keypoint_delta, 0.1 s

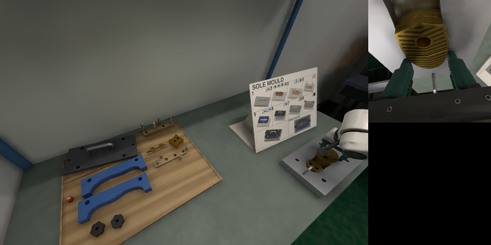R 603 487 362, 41 88 24, -50 0 87, 57. Base. Head -35 42. Camera 539, 0 67 74, 100 0 0

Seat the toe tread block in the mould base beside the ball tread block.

R500500500509501486492501515 B500500500 E501500
